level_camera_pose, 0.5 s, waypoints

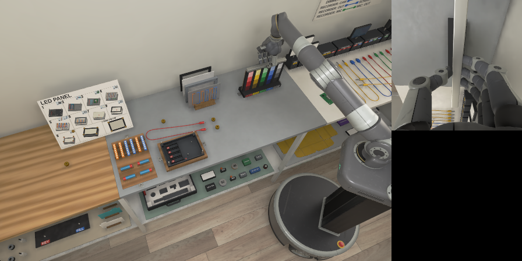R 424 1113 1198, -1 100 2, -36 -2 93, 16, tips 0 -20 175, 30 19 178, 0 19 178, -30 19 178. Base. Camera 1334, 0 84 54, 100 0 0
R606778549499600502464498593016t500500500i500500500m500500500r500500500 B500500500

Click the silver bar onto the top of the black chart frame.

R606779549499600502464498593001t500526488i500484494m500483494r500485494
